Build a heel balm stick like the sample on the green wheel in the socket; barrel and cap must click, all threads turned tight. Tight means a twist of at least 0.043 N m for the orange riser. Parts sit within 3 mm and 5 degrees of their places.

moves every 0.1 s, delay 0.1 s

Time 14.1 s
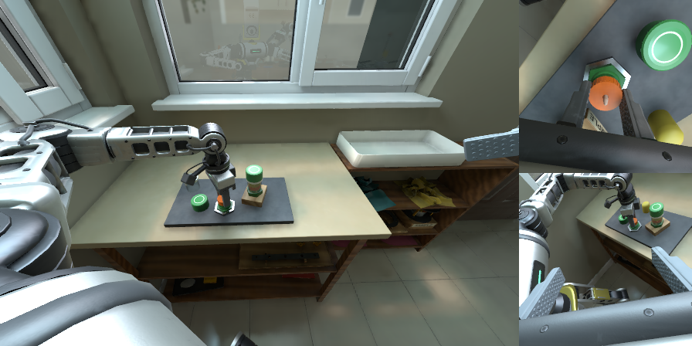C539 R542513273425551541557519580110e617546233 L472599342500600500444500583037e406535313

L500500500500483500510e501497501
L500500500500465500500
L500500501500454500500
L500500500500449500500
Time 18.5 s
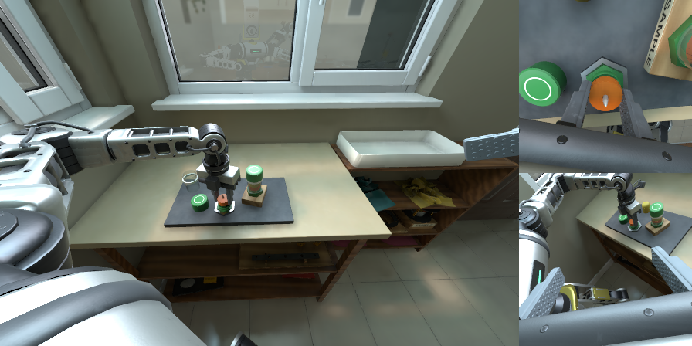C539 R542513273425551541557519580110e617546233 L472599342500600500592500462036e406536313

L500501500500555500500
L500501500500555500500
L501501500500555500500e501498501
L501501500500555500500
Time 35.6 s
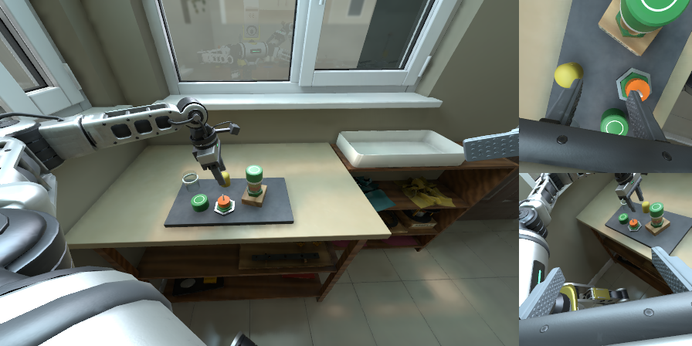C539 R542513273425551541557519580110e617546233 L470585357520598509518505402056e402532309

L497502521500483495500
L497502521501483495500
L497502520501483495500
L497504518500484496500
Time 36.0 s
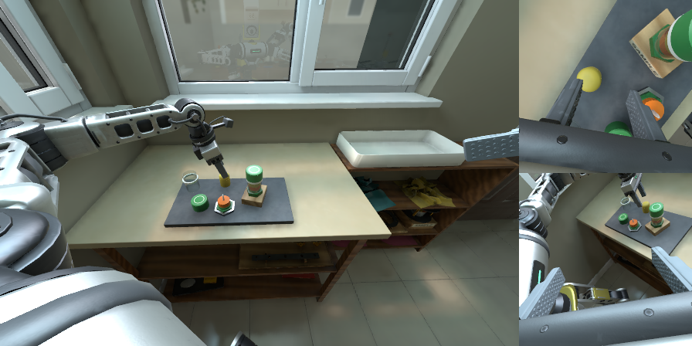C539 R542513273425551541557519580110e617546233 L469587367524596516546503411056e402533310

L498507515500486496500
L499509508500489496500
L500509503500492497500
L500506501500495499500
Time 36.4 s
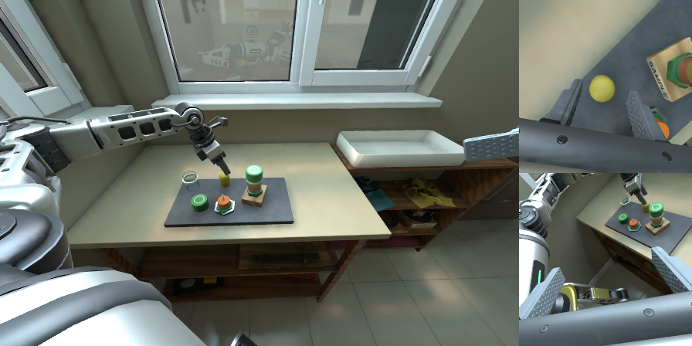C539 R542513273425551541557519580110e617546233 L468590372526594520560500420056e402533310

hold
hold
hold
L500508500501500500500
L500516501e501500501
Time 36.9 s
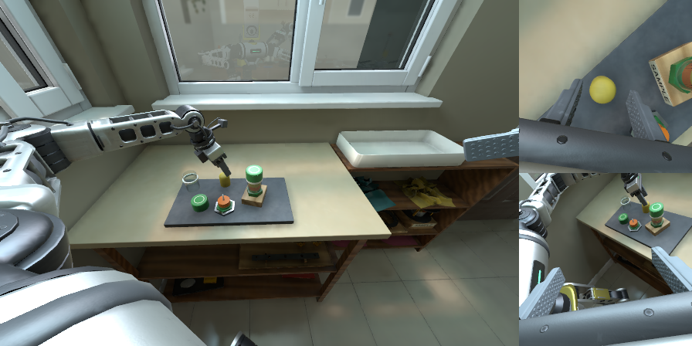C539 R542513273425551541557519580110e617546233 L468591372526594521562500422056e402534310

L500520501
L500518501
L500518500
L500515500
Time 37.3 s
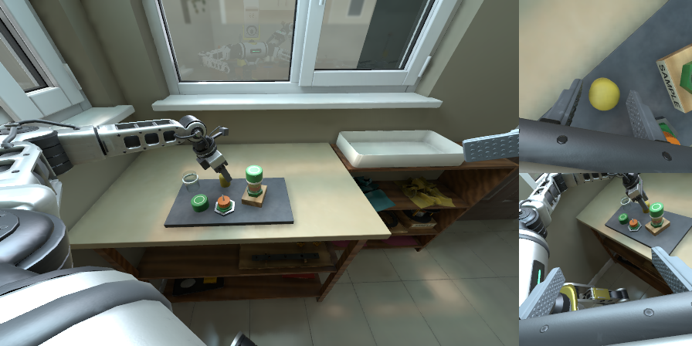C539 R542513273425551541557519580110e617546233 L468599372526594521562500422056e403535310

L500510500
L500503500
hold
hold
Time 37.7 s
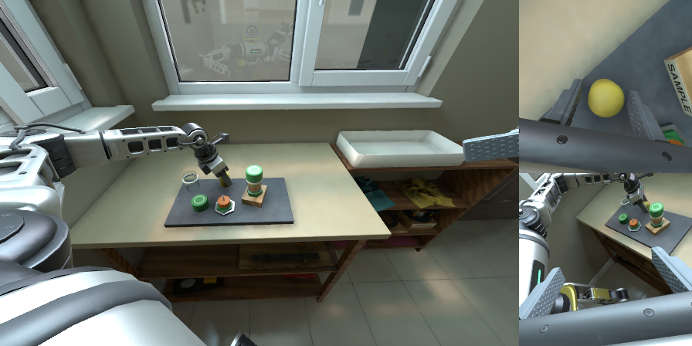C539 R542513273425551541557519580110e617546233 L468603372526594521562501422056e404536311

L500500500500500500481
hold
hold
L500500500500500500497
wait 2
L500495500500498500496
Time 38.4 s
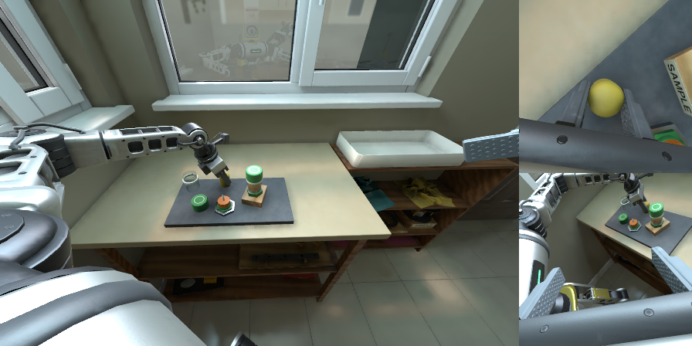C539 R542513273425551541557519580110e617546233 L468603372526594522562501422037e404536311

L500486500500495500509
L500478498500491500500
L500474494500488500500
L500474489500486500500
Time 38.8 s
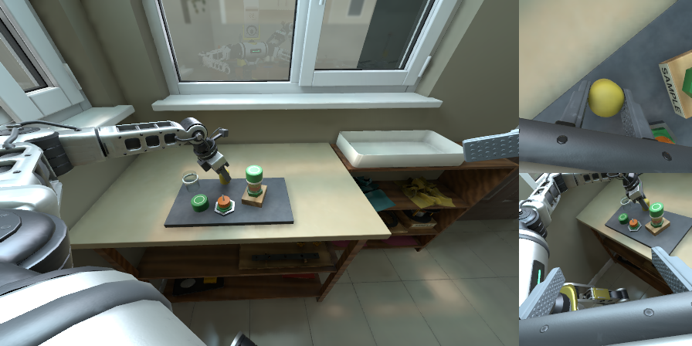C539 R542513273425551541557519580110e617546233 L468596371524594524570500429038e402534309

L502476484500485500500
L503481479500484500500
L504486475500484500500
L504490472499484500500
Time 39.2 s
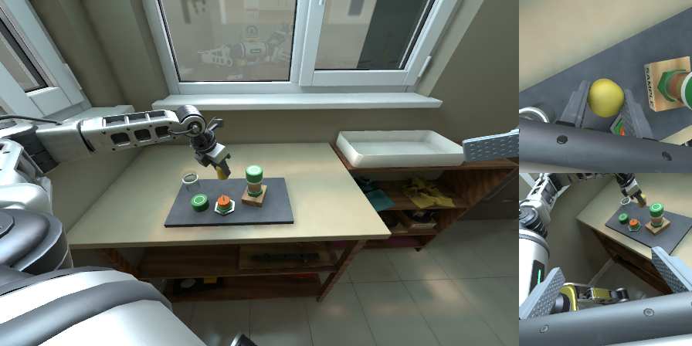C539 R542513273425551541557519580110e617546233 L469587365519594529583501444038e400532307

L504493470499484500500
L504494470500484500500
L503494471500485499500
L503495476499488499500
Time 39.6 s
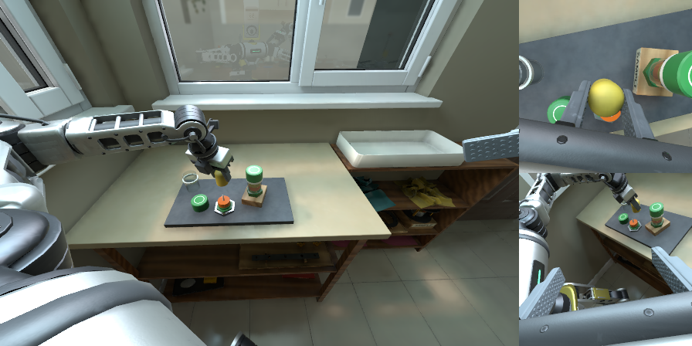C539 R542513273425551541557519580110e617546233 L471583350510594533595500469038e398530306

L502497482499491500500
L502498489500494500500
L501499495
hold
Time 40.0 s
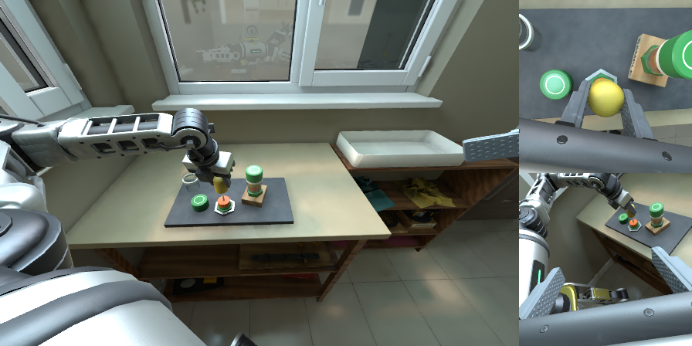C539 R542513273425551541557519580110e617546233 L472582344507594533598500480038e399531306

hold
L500508500
L500515500499500501500
L500515500
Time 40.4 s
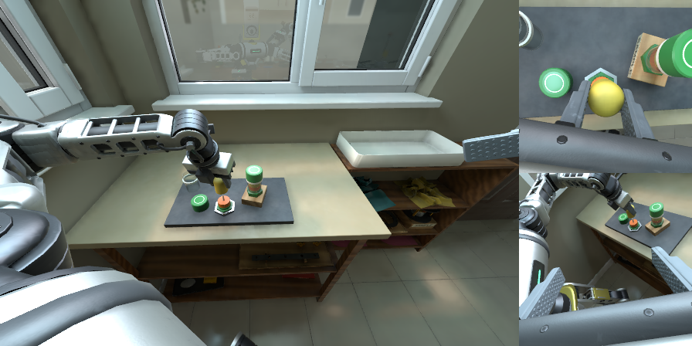C539 R542513273425551541557519580110e617546233 L472583343507594533598500480038e399531306

L501512500500500500500
L500513500
L500514500
L500512500
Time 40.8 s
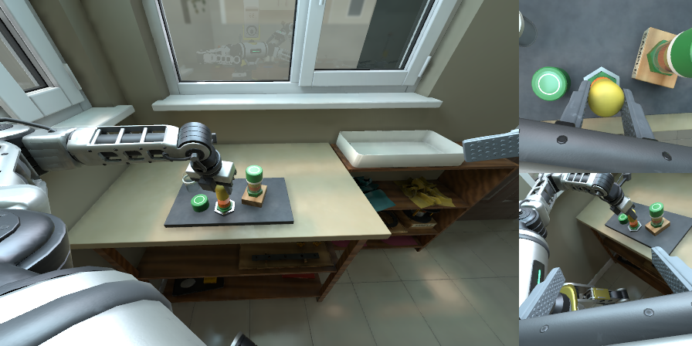C539 R542513273425551541557519580110e617546233 L472590344506594533598500480038e399533307

L500509500
L500505500
hold
hold
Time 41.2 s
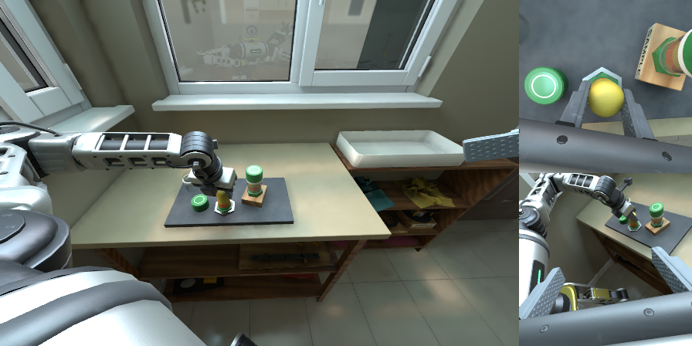C539 R542513273425551541557519580110e617546233 L472593344506594533598500481038e399533307

L500501500500500500530
hold
hold
hold
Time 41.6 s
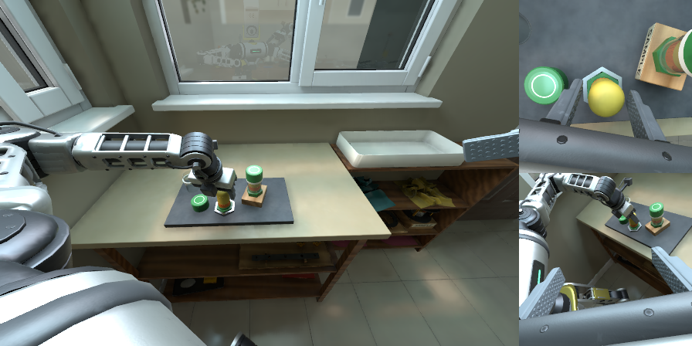C539 R542513273425551541557519580110e617546233 L472594343506594533598500481068e399533307

L500494500
L500485500
L499475500
L499466501
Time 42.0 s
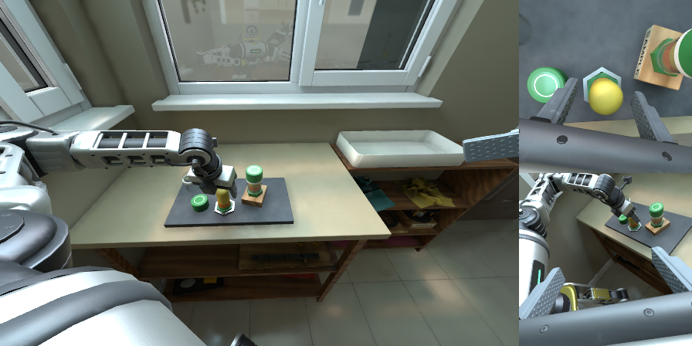C539 R542513273425551541557519580110e617546233 L472589343506594533598500480068e399532306

L492464506
L481469513499500500500
L471482519
L466499523
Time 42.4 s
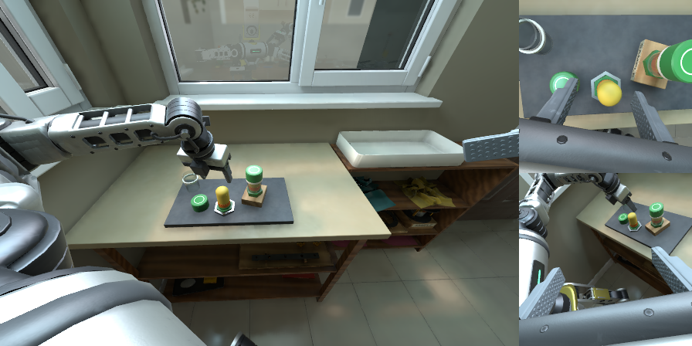C539 R542513273425551541557519580110e617546233 L466575347507594532598500480068e395528302

L463512524
L463516524
L465516523500500500500
L468515522
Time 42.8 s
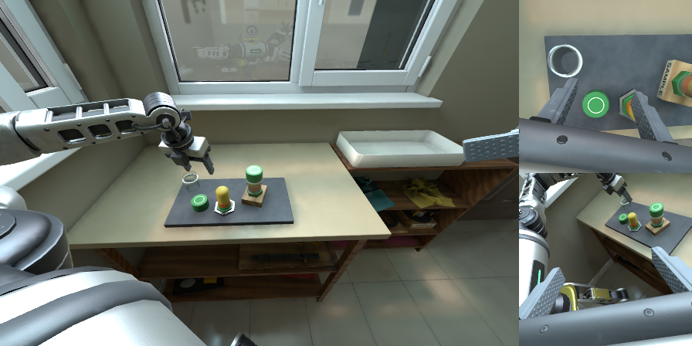C539 R542513273425551541557519580110e617546233 L450580358507595532598500480068e390525294

L472513518e497501495
L479510513
L487506509500500500500
hold
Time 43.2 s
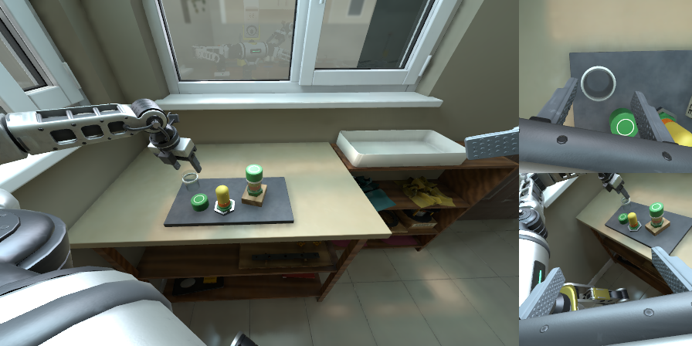C539 R542512273425551541557519580110e617545233 L439584365507595532598500480068e389524292

hold
hold
L500500500
L500505500
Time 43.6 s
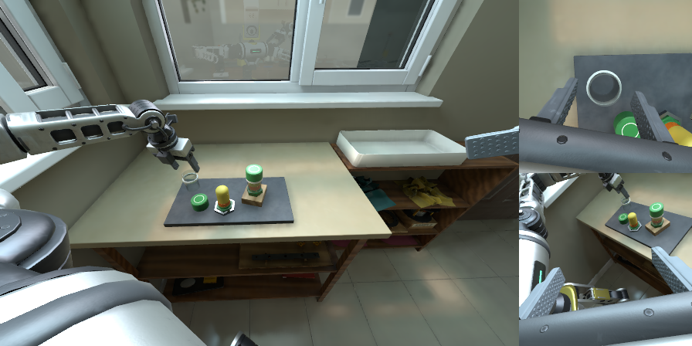C539 R542512273425551541557519580110e617545233 L438585365507595532598500480068e389524292

L501513500
L502518501
L501518501
L500513500
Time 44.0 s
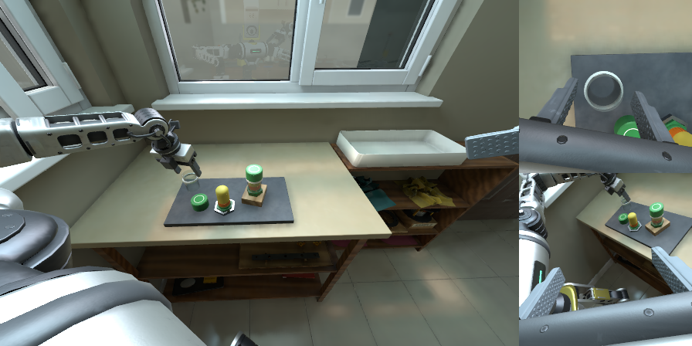C539 R542512273425551541557519580110e617545233 L439591365507595532598500480068e390525294

L500506499
hold
hold
hold
L500500500500500500475
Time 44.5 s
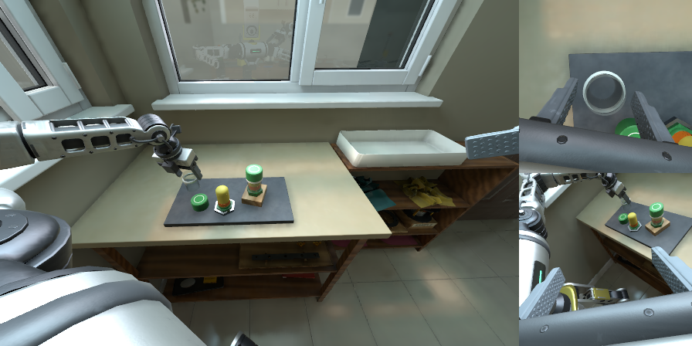C539 R542512273425551541557519580110e617545233 L439593365507595532598500480068e390525294

hold
hold
hold
L500494500
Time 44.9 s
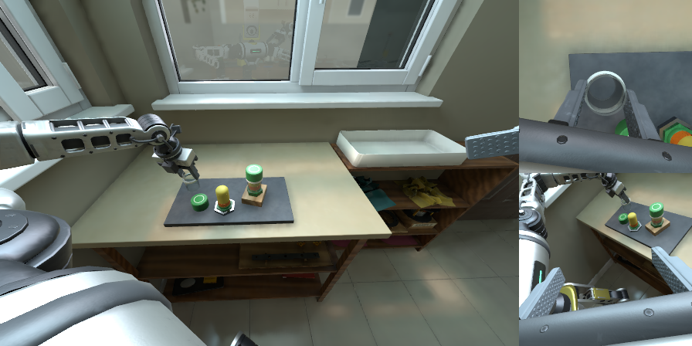C539 R542512273425551541557519580110e617545233 L439593365507595532598500480046e390525294

L500485500500500500496
L502475499
L506466497
L512463492
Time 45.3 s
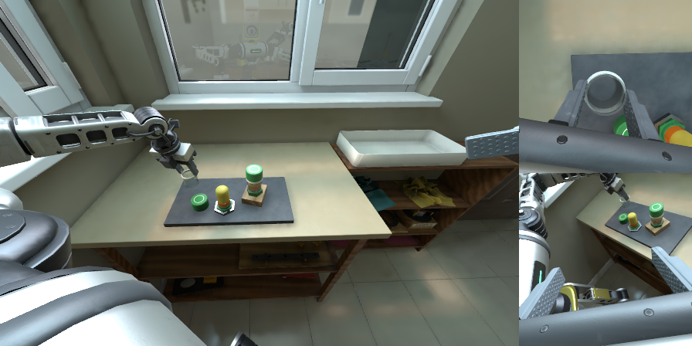C539 R542512273425551541557519580110e617545233 L439585365507595532598500480046e389524293

L521465485
L528471480500500501500
L533479477
L536484476
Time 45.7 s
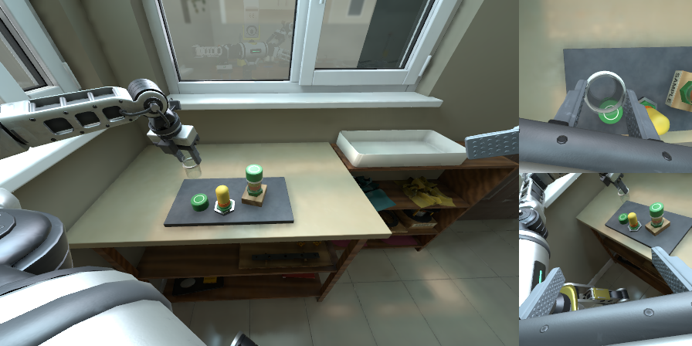C539 R542512273425551541557519580110e617545233 L448572359506595532598500480046e390524294

L537486475e513504520
L536487475e516503522
Re501500498 L534489477e518502522
L526496482
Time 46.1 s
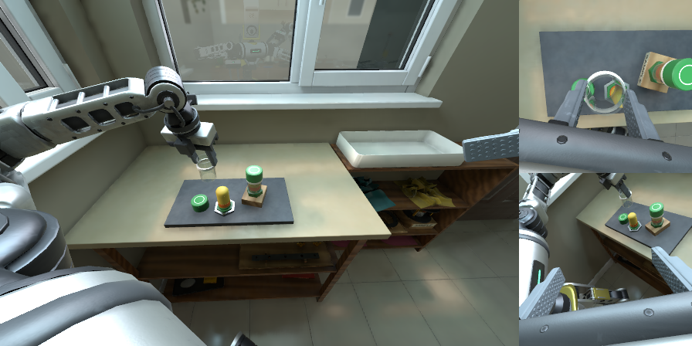C539 R542513273425551541557519580110e617546233 L464566348506595532598501481046e396527303

L516505490
L507509495
L503506498
hold
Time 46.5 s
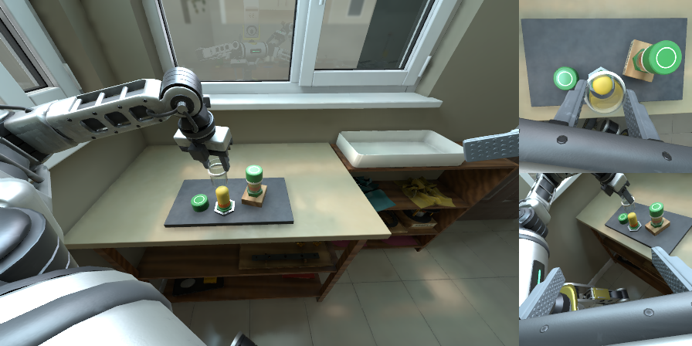C539 R542513273425551541557519580110e617546232 L472566343506595532598501481046e400528308

L500500500
hold
L499505500
L499514500
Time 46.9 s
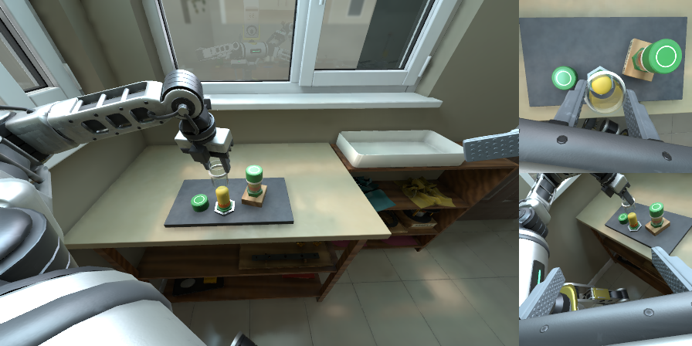C539 R542513273425551541557519580110e617546232 L472568343506595532598500480046e400528308

L499519500
L500518500
L500521500
L500527500
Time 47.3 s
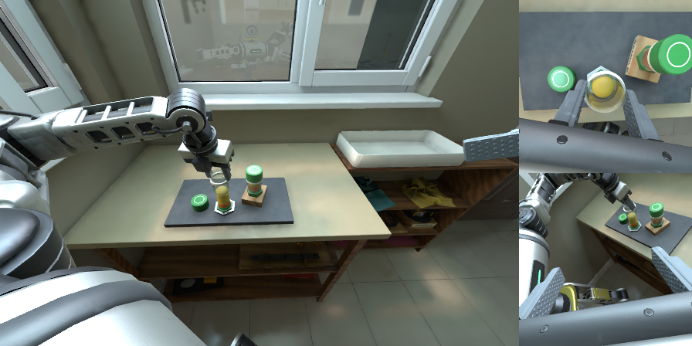C539 R542513273425551541557519580110e617546232 L472576343506595532598500480046e399530307

L500529500
L500526500
L500521500
L500517499
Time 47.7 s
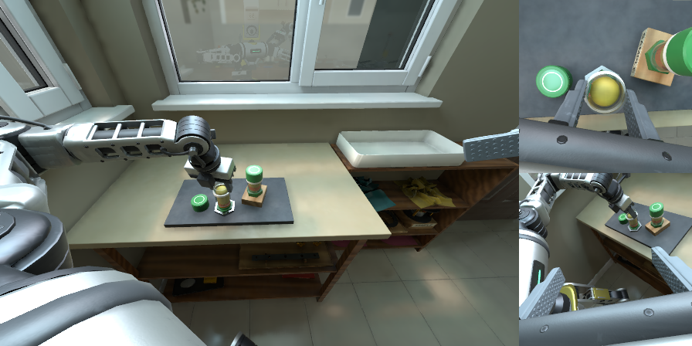C539 R542513273425551541557519580110e617546232 L472588343506595532598500480046e399532306

L500511499
L499507499
hold
hold
L499515498497500501500
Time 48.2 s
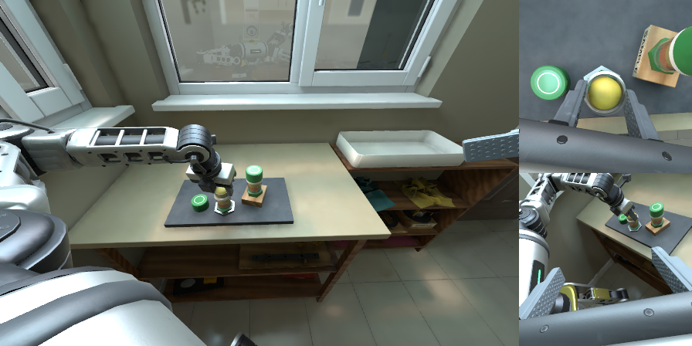C539 R542513273425551541557519580110e617546233 L472589343506594533598500480046e399532307

L499523497496500501500
L499521496
hold
L499521497495500501500
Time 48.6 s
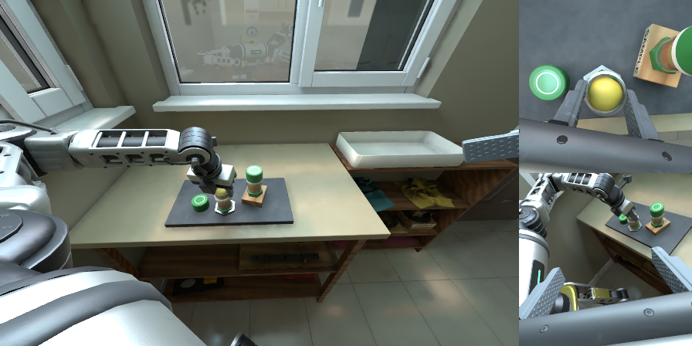C539 R542513273425551542557518580110e617546233 L472591344506594533598500480046e399533307

hold
hold
L499510499498500501500
L499500500499500501500
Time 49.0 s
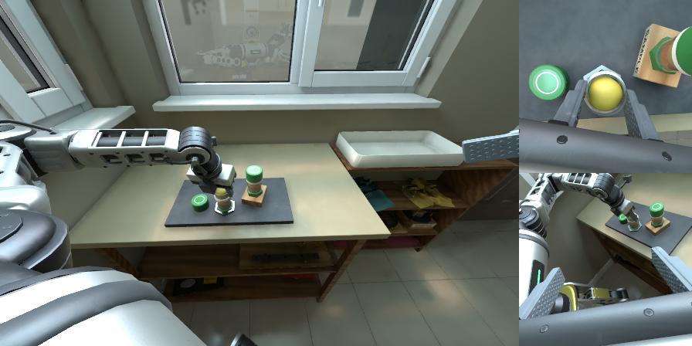C539 R542513273425551542557518580110e617546233 L472591344506594533598500481046e399533307

L500497501
L500495501500500500500
hold
hold
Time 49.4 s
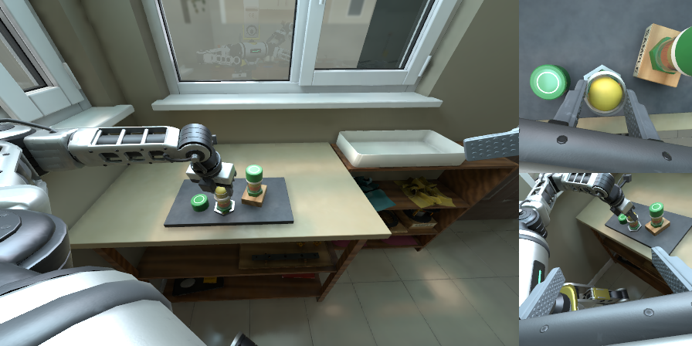C539 R542513273425551541557519580110e617545233 L472589343506595531598500481046e399532306

hold
L500499500
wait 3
L500503500
L500505500
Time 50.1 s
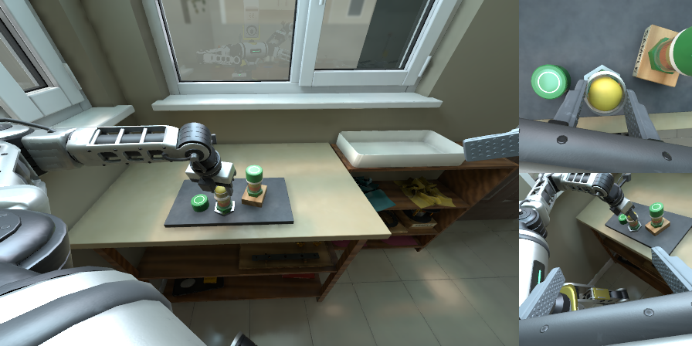C539 R542513273425551541557519580110e617546233 L472589343506595532598500481046e399532306

L500505500
hold
hold
L500501501500500500526
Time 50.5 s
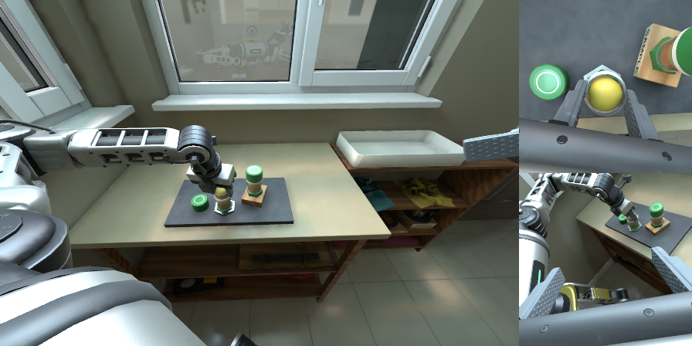C539 R542513273425551541557519580110e617546233 L472590343506595532598500481046e399532306

hold
hold
hold
L500498499500501500500
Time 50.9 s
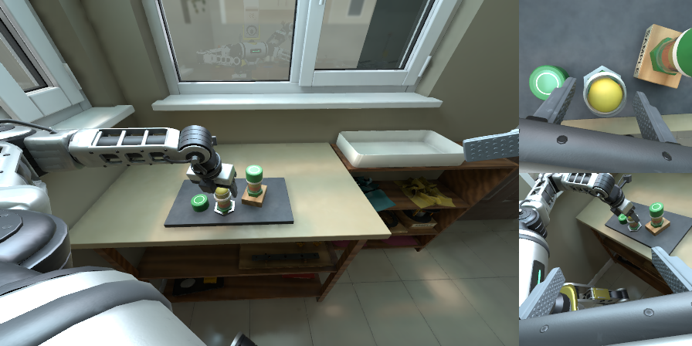C539 R542513273425551541557519580110e617546232 L472591343506595532598500481072e399532306

L500490499500504500500
L499481500500508500500
L496477500500512501500
L493477501500516501500
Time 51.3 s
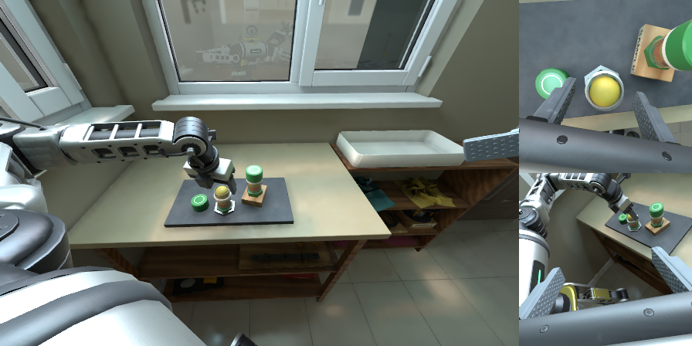C539 R542513273425551541557519580110e617546232 L471584343509595531595501470072e397530304

L488484502499518500500
L482493502499518500500
L477502503499518501500
L475508503499518501500
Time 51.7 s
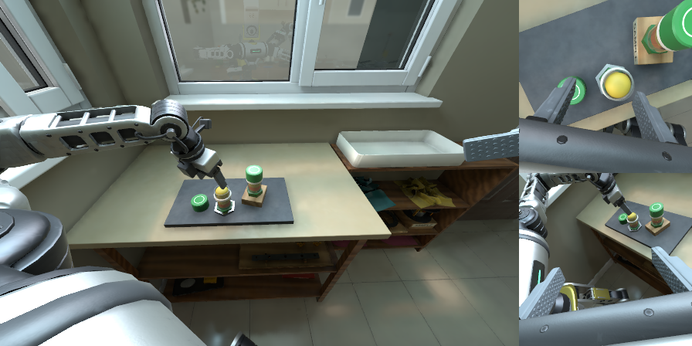C539 R542513273425551541557519580110e617546232 L464580344516595526583501445072e391526296

L475513503499519500500e488493479
L476516502499519500500e491496482
L481521502500518501500
L487526501500516501500
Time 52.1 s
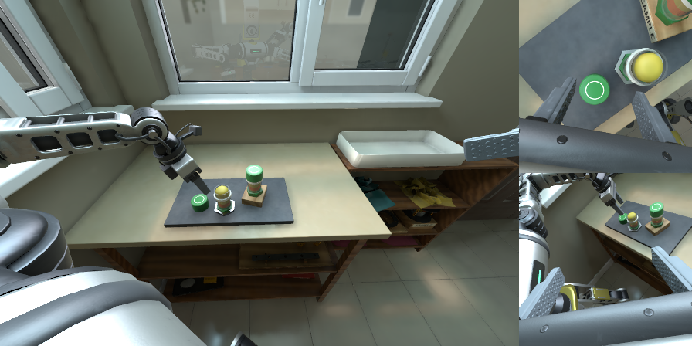C539 R542513273425551541557519580110e617546233 L454587345522595520565500424072e387523288

L494526500500513500500
L498521500500509500500
L500512500500505501500
hold
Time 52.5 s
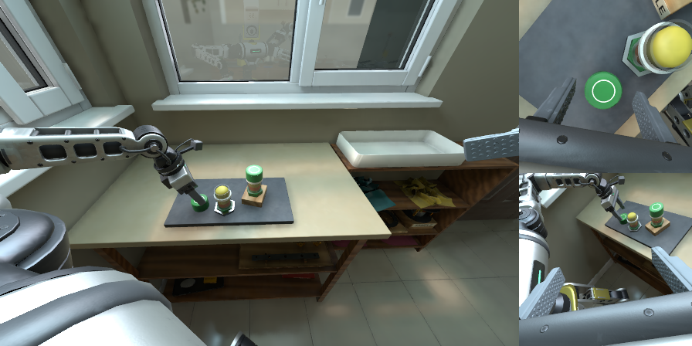C539 R542513273425551541557519580110e617546233 L452595345525596516554500416072e387523288

hold
L500500500
L500502500
L500510499500500499500
L499518499499500499500
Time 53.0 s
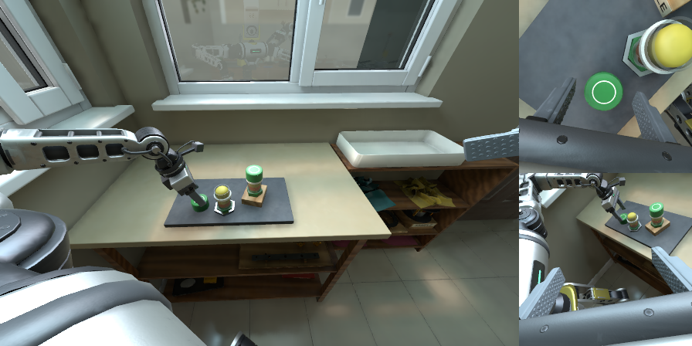C539 R542513273425551541557519580110e617546233 L452598345525596516553500415072e388524289

L499521500
L500519500
L500511500
hold
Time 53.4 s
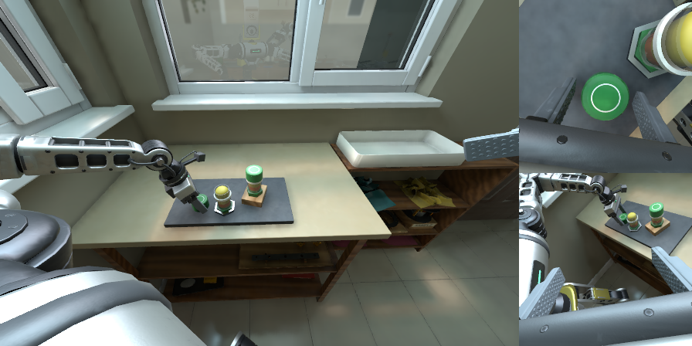C539 R542513273425551541557519580110e617546232 L452605344525596515553499415072e389525291

hold
hold
L500500500500500500468
hold
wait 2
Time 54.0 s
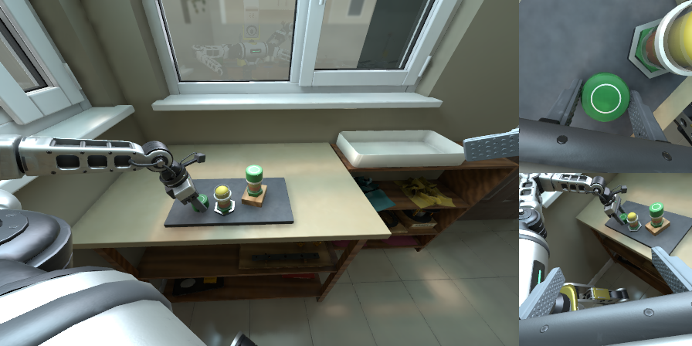C539 R542513273425551541557519580110e617546233 L452605344525596515553500415052e389525291

L500494500500498500500
L500483500500494500500
L499471501500490500500
L499461501500486500500
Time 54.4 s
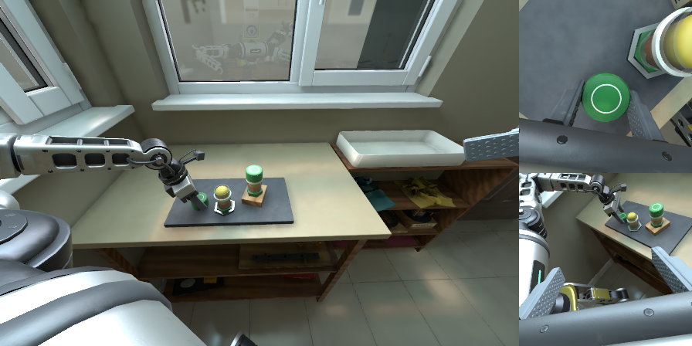C539 R542513273425551541557519580110e617546232 L452602344524596516557500418052e388524290

L501458500500483500500
L505461500500482500500
L510469500500482500500
L515478499500482500500
